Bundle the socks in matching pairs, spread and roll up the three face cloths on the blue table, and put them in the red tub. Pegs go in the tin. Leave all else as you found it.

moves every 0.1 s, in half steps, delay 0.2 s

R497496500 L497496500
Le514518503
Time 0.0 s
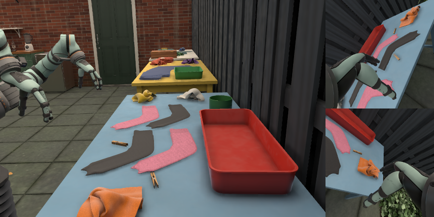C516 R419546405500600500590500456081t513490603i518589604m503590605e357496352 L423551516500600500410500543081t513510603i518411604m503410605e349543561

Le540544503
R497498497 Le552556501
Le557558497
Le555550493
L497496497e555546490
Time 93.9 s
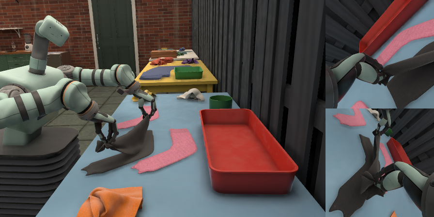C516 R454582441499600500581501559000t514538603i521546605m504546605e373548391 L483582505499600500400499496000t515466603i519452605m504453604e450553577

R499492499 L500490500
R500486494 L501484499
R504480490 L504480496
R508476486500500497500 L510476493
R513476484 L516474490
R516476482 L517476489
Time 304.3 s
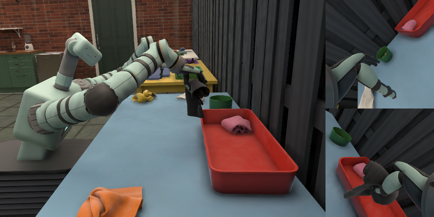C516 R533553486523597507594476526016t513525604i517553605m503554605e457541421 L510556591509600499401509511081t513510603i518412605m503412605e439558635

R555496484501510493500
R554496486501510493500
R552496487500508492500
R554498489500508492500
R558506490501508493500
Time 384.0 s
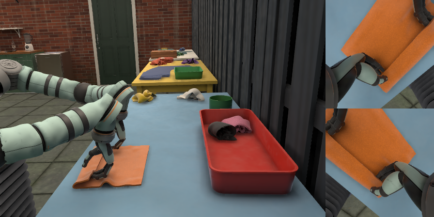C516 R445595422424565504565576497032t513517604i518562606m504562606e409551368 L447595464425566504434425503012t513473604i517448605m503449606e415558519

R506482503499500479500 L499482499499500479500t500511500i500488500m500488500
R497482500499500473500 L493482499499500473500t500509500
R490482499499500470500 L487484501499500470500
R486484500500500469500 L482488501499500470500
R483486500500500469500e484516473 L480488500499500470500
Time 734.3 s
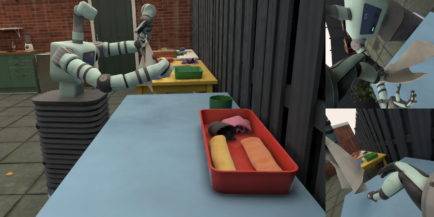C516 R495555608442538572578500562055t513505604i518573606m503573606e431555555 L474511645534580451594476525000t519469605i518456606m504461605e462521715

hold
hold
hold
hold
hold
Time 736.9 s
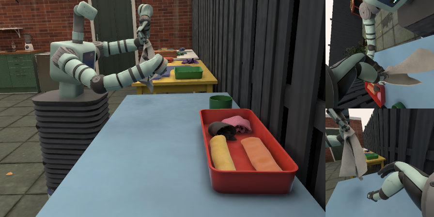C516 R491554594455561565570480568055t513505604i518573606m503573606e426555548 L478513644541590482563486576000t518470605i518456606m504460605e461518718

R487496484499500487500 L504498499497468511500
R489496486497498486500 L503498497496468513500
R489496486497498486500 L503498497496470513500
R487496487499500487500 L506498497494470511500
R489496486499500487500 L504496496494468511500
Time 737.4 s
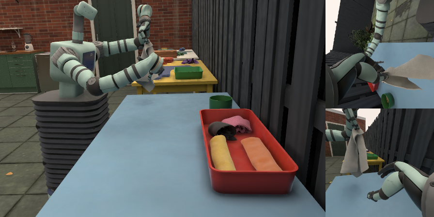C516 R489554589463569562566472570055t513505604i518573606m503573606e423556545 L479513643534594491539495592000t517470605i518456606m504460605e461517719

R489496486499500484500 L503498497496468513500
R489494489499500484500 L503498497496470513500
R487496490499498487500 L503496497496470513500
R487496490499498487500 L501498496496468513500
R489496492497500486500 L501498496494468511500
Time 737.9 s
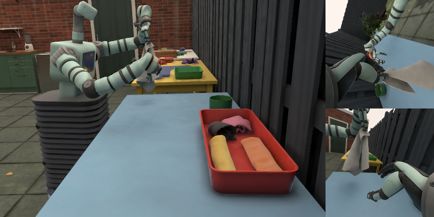C516 R486554585473574561562464570055t513505604i518573606m503573606e418559542 L481513641524597496510501599000t516470605i518456606m504460605e461515721

R490496490497500486500 L503498497494470511500e501500496
R489496492499498487500 L501498499496470513500
R490496493499498487500 L501498499497468511500
R491496494499500487500 L501498499496468507500
R490498496499500490500 L499498499493468504500
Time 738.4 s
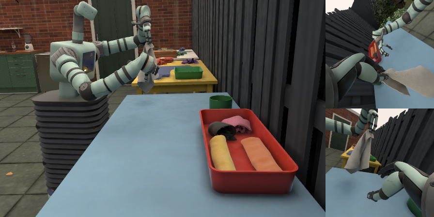C516 R484554582483578560556458571055t513505604i518573606m503573606e415561540 L482514640513599498480505598000t516470605i518457606m504460605e460513722

R490496496500500492500 L497500497494468503500
R491496494500500492500 L499500499496466501500
R491496494500500494500 L499500499494466500500
R492496497500500494500 L497500497494468500500
R492496497500502492500 L497500497496466499500
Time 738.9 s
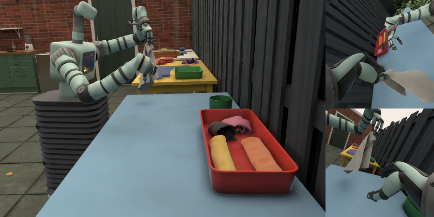C516 R482554580490580559552453571055t513505604i518573606m503573606e412563539 L482514639510599497450508586000t515470605i518457606m504459605e459509724

R492496497500502492500 L497500497496466499500
R490498499499500493500 L497500497494468500500
R490498499500500494500 L497500497494466500500
R493496499500500494500 L496500499494466500500
R493496499500500492500 L494500497494468500500
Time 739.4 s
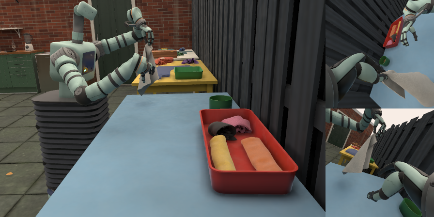C516 R481554579496581559550450571055t513505604i518573606m503573606e409565539 L482515637511599495425511565000t514470605i518457606m504459605e458504724

R493496499500500492500 L496500496496466499500
R494496500500500494500 L496500496497466500500
R494498500501500496500 L494500497497466500500e494476475
R494498500500500497500 L494500497499466499500
R494496500500500497500 L493500496500466500500
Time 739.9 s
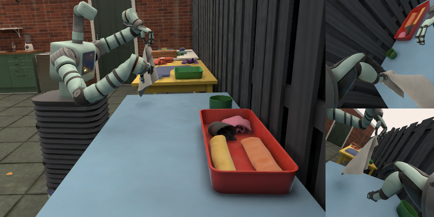C516 R480554578501580559547447571055t513505604i518573606m503573606e408567539 L482516636513599495408513537000t514470605i518457606m504458605e456496720

L491498494500466500500
R496496501500500497500 L491498494500466500500
R494498500 L491500494500466500500
R494498500501500499500 L491500494500468500500
L491500494500468500500
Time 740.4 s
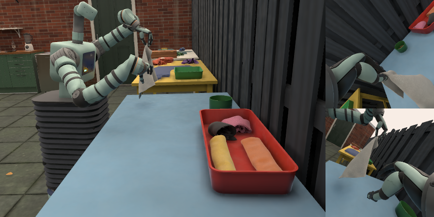C516 R479554577504580560545445571055t513505604i518573606m503573606e407568539 L480517634514599500401514505000t513470605i518457606m504458605e452486711

R497496500500498497500 L489500494500466500500
R497496500501498496500 L489500494500466500500
R496496501501500496500 L489498494501466499500
L489498494501466499500e477482455
L489498494499472499500
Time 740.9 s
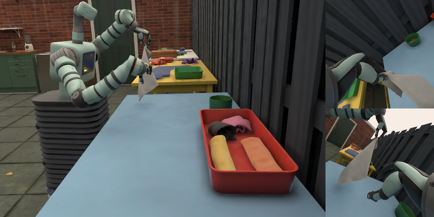C516 R478554577505579561543443570055t513505604i518573606m503573606e406569539 L478518632513599504404513474000t513470605i518457606m503458605e445477700

R499498501499500499500 L492498497499478499500
R497498503500500497500 L493500499500482500500
R497496503 L494498497500488500500
L497496500500494500500
L497496503
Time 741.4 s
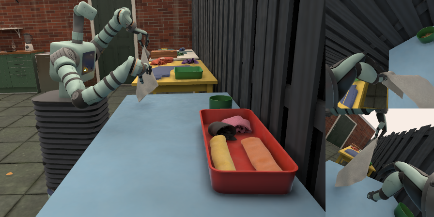C516 R478554577506579561543443570055t513505604i518573606m503573606e406569539 L476519630512599507413514453000t512470605i518457606m503458605e439472690

hold
hold
hold
hold
hold
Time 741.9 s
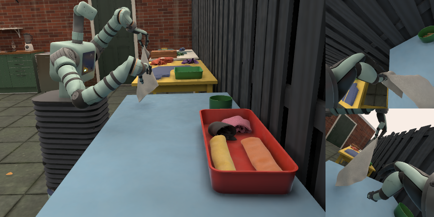C516 R478554577506579561542442570055t513505604i518573606m503573606e406570539 L476519630512599507414514451000t512470605i518457606m503458605e439472689

hold
hold
hold
hold
hold
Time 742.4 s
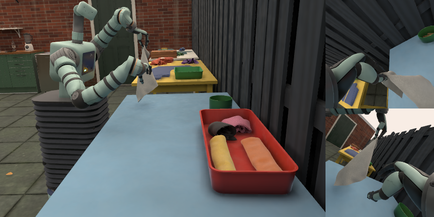C516 R478554577507579561542442570055t513505604i518573606m503573606e406570539 L476519630512599507414514451000t512470605i518457606m503458605e439472689

hold
hold
hold
hold
hold
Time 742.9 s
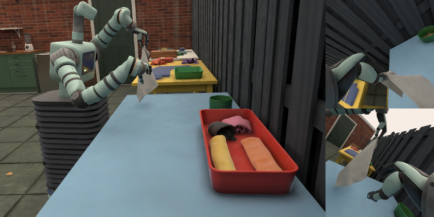C516 R478554577507579561542442570055t513505604i518573606m503573606e406570539 L476519630512599507414514451000t512470605i518457606m503458605e439472689

hold
hold
hold
hold
hold
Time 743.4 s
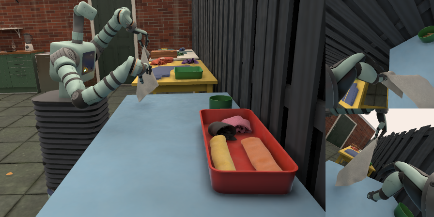C516 R478554577507579561542442570055t513505604i518573606m503573606e406570539 L476519630512599507414514451000t512470605i518457606m503458605e439472689

hold
hold
hold
hold
hold
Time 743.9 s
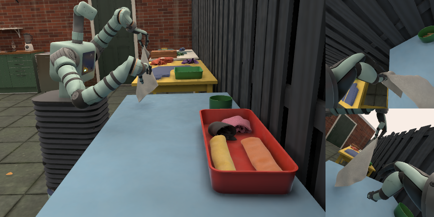C516 R478554577507579561542442570055t513505604i518573606m503573606e406570539 L476519630512599507414514451000t512470605i518457606m503458605e439472689

hold
hold
hold
hold
hold
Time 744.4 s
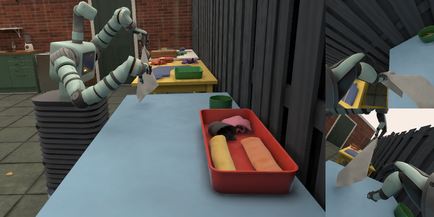C516 R478554577507579561542442570055t513505604i518573606m503573606e406570539 L476519630512599507414514451000t512470605i518457606m503458605e439472689

hold
hold
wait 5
L489498497500498500500
L482500490
L473502482499498499500
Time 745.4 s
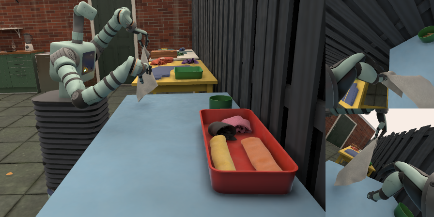C516 R478554577507579561542442570055t513505604i518573606m503573606e406570539 L476519630512599507414514451000t512470605i518457606m503458605e439472689

L467504476499498499500
L467510476500496500500
L472516477499496501500
L482522484
L493528493499498499500e496506482
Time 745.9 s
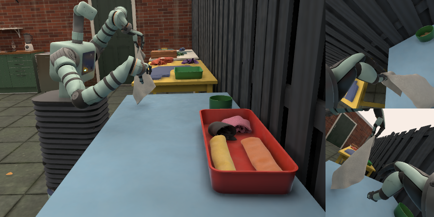C516 R478554577507579561542442570055t513505604i518573606m503573606e406570539 L469521624512599508415515449000t512470605i518457606m503458605e434470683

L506536497e499510479
L514542497e511520483
L518542496499500501500
L520540494
L521540499
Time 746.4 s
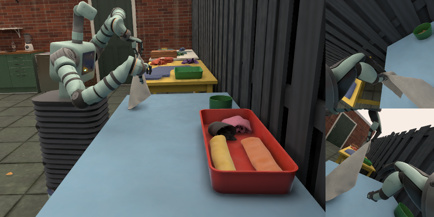C516 R478554577507579561542442570055t513505604i518573606m503573606e406569539 L470532621512599508416514448000t512470605i518457606m503458605e435474677

L523538503500502500500
L525536506
L527534507499502499500
L528534508
L530534507499502499500
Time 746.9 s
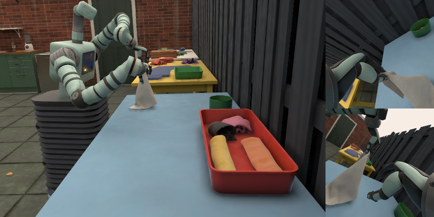C516 R478554577507579561542443570055t513505604i518573606m503573606e405569539 L476542620511599508415514449000t512470605i518457606m503458605e440480676

L530534507499504499500
L530534507
L530534507500502500500e524542501
L528534506500502500500e523544500
L528534506
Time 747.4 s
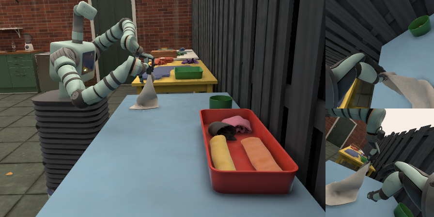C516 R478554577507579561542443570055t513505604i518573606m503573606e405569539 L485553621512599507414514451000t512470605i518457606m503458605e445488677

L528534506499502499500
L528532506499504499500
L527534507
L528532506500502500500
L530532504e513546499
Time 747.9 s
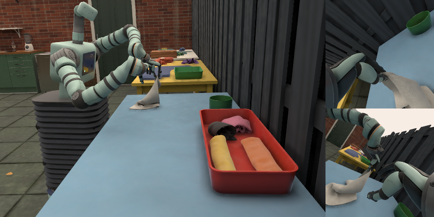C516 R478554577507579561542443570055t513505604i518573606m503573606e406570539 L494563622512599507413514452000t512470605i518457606m503458605e450498677

L531532506499504499500e516550501
L530532507
L530532507499502499500
L533528507499504499500
L534526506499504499500
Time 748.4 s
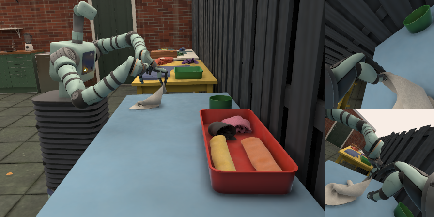C516 R478554577506579561542443570055t513505604i518573606m503573606e405569539 L502573623512599507412513454000t512470605i518457606m503458605e454509678

L534526508499504499500
L534526508499504499500
L534526508500504497500
L535526510501504499500
L535524510500506500500
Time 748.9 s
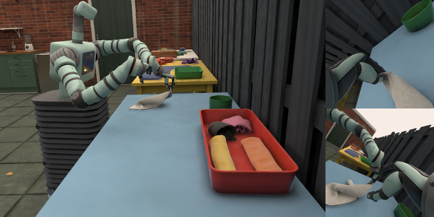C516 R478554577507579561542443570055t513505604i518573606m503573606e405569539 L514583624512599506410513458000t512470605i518457606m503458605e455521677

L538522510499506499500
L537522508499504499500
L531518508499504499500
L525514508
L518508507
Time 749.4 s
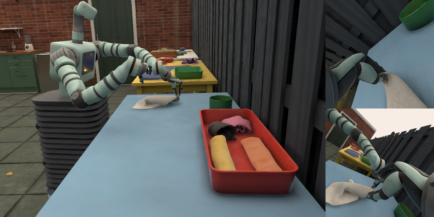C516 R478554577507579561542443570055t513505604i518573606m503573606e405569539 L524590626512599506409513461000t513470605i518457606m503458605e453529673

L510504507499502499500
L503500506
hold
hold
hold
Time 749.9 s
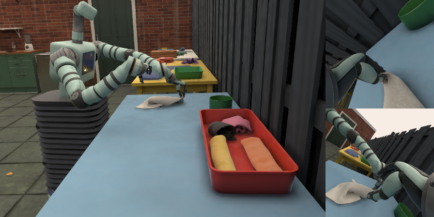C516 R478554577507579561542443570055t513505604i518573606m503573606e405569539 L529593627512599505408513463000t513470605i518457606m503458605e449535668

hold
R500500506497502500500 L493492507501502499500
R504504510494504500500 L494488511501504499500
R506510514490508501500 L497484517499506499500
R507516518487512501500 L496480518499508499500
R510520524484514501500 L494478523500510500500
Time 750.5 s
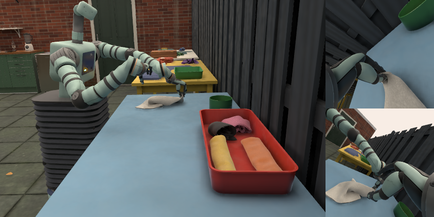C516 R479555577507580559543444570055t513505604i518573606m503573606e406570539 L529592628513599506408514465000t513470605i518457606m503458605e451533671

R513524527482516501500t500504500i500498500m500497500 L494476528499512501500
R514526528479516501500t500506500i500496500m500495500e507514516 L496476530499514501500
R514526528479516501500t500505500m500495500 L496478530500514500500
R514526528482514501500t500501500i500500499m500499500 L493482530500516500500e513472544
R514526528483514503500t500505500i500498500m500499500 L493482530501518501500
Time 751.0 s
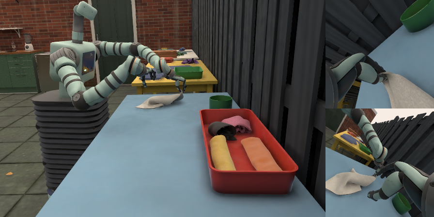C516 R483562583513589544554456572050t513508604i518571606m503571606e406573542 L529587633514599504404515474000t513470605i518457606m503458605e458524685

R516528530483514506500t500501500 L494482531501518501500
R516528530482514504500t500503500i500497500m500498499 L494482531499518501500
R514528531483514503500t500499500i500499500m500499500 L494486534499518501500
R514526531483514503500 L494486534500518500500
R513522527486512503500 L494488528500516500500
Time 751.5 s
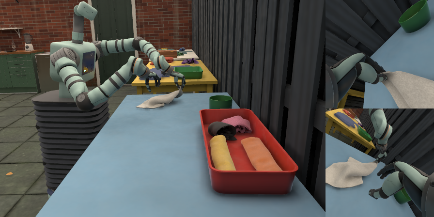C516 R488571590514595527565471570043t513512604i518568605m503568605e408574545 L528583641515599502402515491000t513470605i518457606m504458605e461517699

R511518523489508503500 L496492524500512500500
R509514517490506501500 L496494518501510501500
R503508511493506501500 L494496514500506503500
R500502506 L497496508499502501500
L497496503
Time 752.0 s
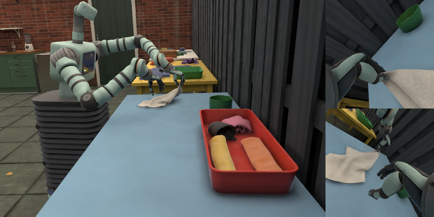C516 R492578596513598513573482566044t513512604i518568605m503568606e412575549 L527581648515599500401515505000t513470605i518457606m504458605e462514710

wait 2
R497496503
hold
L499502501
L500508503
L500516503500502503500
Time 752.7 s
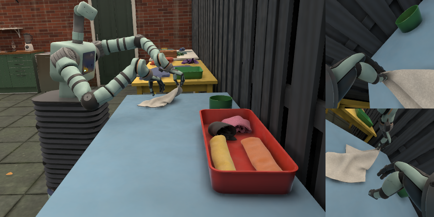C516 R492579597513599512574483565044t513512604i518568605m503568606e412575549 L527581649514599499401514505000t514470605i518457606m504458605e462514711

L500522503500502506500
L503528506500500506500
L503532506500500506500
L503534506501500507500e501524484
L504534507500500508500e501524482
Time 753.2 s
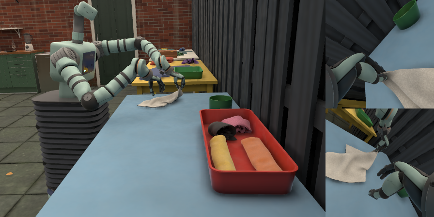C516 R492579597513599512574483565044t513512604i518568605m503568606e412575549 L528587649511599500401511506000t514471605i518457606m504458605e462518710

L504530507499500510500
L500524506500500508500
L500516506500500506500
L500510506501500504500
L497504503500500503500
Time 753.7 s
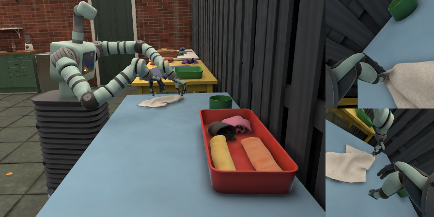C516 R492579597513599512574483565044t513512604i518568605m503568606e412575549 L529597650502600500400502506000t514471605i518457606m504458605e462524707

L499498501
hold
hold
hold
L499494501t501481493i499512495m500504498
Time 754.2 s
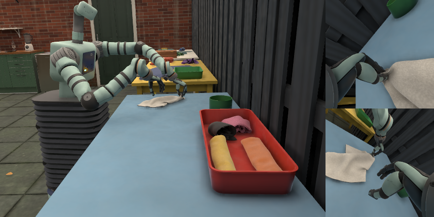C516 R492579597513599512574483565044t513512604i518568605m503568606e412575549 L529598651500600500400500506000t514471605i518457606m504459605e462525707

L500494503t500494497i500499499m500495499
L500494503t499496499i499497500m500496500
L501496501t498503499i497490499m500490500
Lt499500500i498495499m500494501
L499496501t499506500i498490498m500490500
L500496503500498500500t500510500i500489500m500490500
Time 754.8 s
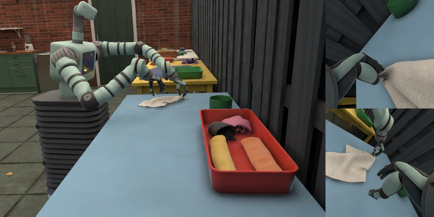C516 R492579597513599512574483565044t513512604i518568605m503568606e412575549 L530598651500600500400500506008t513471604i518451605m503451605e462525707

Lt500513500i501488501m500489500
L500496503t500509500i501493501
hold
L499498501
hold
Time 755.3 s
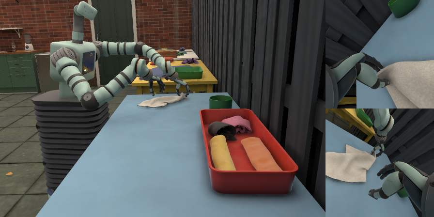C516 R492579597513599512574483565044t513512604i518568605m503568606e412575549 L531598651500600500400500505034t512483605i518437605m503437605e462526706

hold
hold
L497488503
L497478503
L497468503
L496460504500502500500t500502500i500498500m500498500
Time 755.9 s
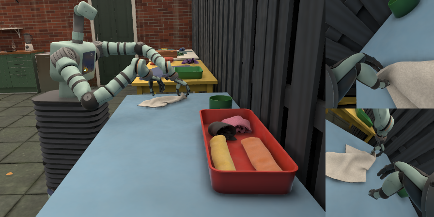C516 R492579597513599512574483565044t513512604i518568605m503568606e412575549 L531597651500600500400500505035t512484605i518437605m503437605e462525706

L489452503500502497500t500505500i500496500m500496500
L482446501499502496500i500496500
L472446497499504496500
L462450493501504496500
L456460493501504496500e494464511
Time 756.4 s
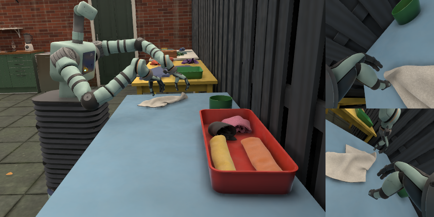C516 R492579597513599512574483565044t513512604i518568605m503568606e412575549 L529586651502600500400502507042t512488605i518434605m503433605e462518710

L456472493500506497500e494470511
L453482490499506499500
L449486489499506499500
L445486487500506500500
L442488485500506500500
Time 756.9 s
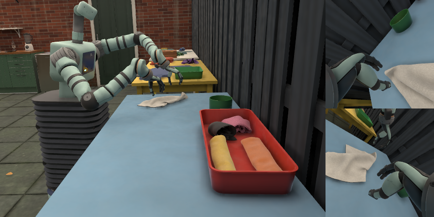C516 R492579597513599512574483565044t513512604i518568605m503568606e412575549 L518577649506600499401506511044t512489605i518433605m503433605e460509715

L439490482500506497500
L439492485500506497500
L442494485500506500500
L443496486500508500500e497486489
L443498486500508503500
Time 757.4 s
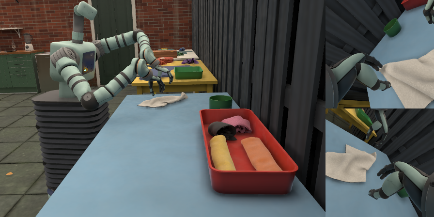C516 R492579597513599512574483565044t513512604i518568605m503568606e412575549 L502575644509600499402509517044t512489605i518433605m503433605e459504717

L443500486500508503500
L445502485500508503500
L445504485501506504500
L443504486501506504500
L446506486500508503500
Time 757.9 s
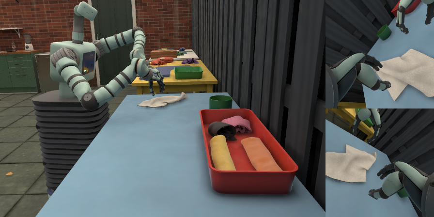C516 R492579597513599512574483565044t513512604i518568605m503568606e412575549 L487576640508600498403508524044t512489605i518433605m503433605e458501714

L453508487501508501500
L460506492
L470504496499502501500
L479502496499504501500
hold
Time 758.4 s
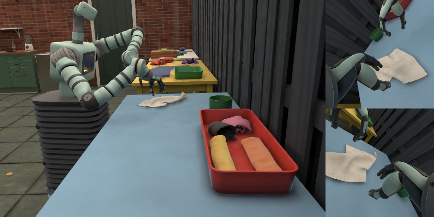C516 R492579597513599512574483565044t513512604i518568605m503568606e412575549 L474578636506600499405506530044t512489605i518433605m503433605e458500710

L496498501
hold
hold
R499498504500494500500i500499500 L497500500500496500500t501500500
R500500508497490500500e510502513 L497502497500492500500
R503502511497486500500 L500502494500488500500
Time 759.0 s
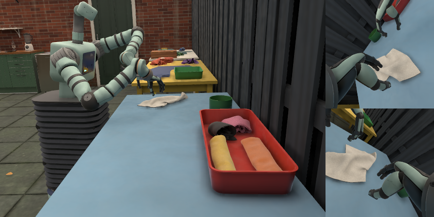C516 R492579597513599512574483565044t513512604i518568605m503568606e412575549 L471579635505600498405505532044t512489605i518433605m503433605e458501709

R503504514499480501500 L501504493500484500500
R504508518496474501500 L500508492500480500500
R506510523496470501500 L499510487500478500500
R504512524496468501500 L499512487500476500500
R504512521496468501500 L500514489500474500500
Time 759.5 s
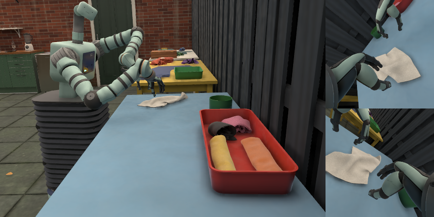C516 R493581600509599511559486579043t513511604i518567605m503568606e417574553 L472581633505600499402505517044t513489605i518433605m503433605e458501700

R504512521496468501500 L499514490500474500500
R503514523496468501500 L499514490500476500500
R503516523496468501500 L499516490500476500500
R504514521496468501500 L499516490500476500500
R503516523496468501500 L497516492500476500500
